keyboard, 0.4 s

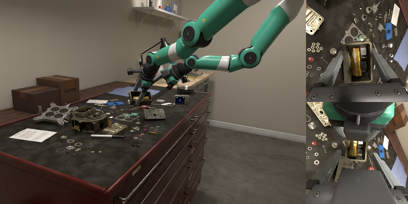R 3 245 1113, -73 65 23, -25 -56 79, 80. L -70 276 1106, -34 81 48, -25 -56 79, 68. Base. Camera 406, 1 26 97, 100 -4 0

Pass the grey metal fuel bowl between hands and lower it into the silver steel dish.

L> x10 B 11 -92 2.1
